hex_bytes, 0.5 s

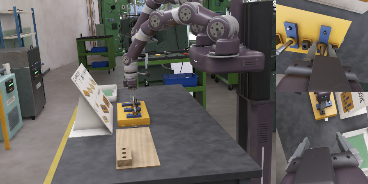R -22 303 1824, -6 87 -48, -100 -6 0, 94. L -53 445 1622, 1 100 0, -7 0 100, 38. Base. Camera 506, -1 24 97, 100 6 0

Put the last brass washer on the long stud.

8008008008008008000097F67FF4C380080080098E800800800
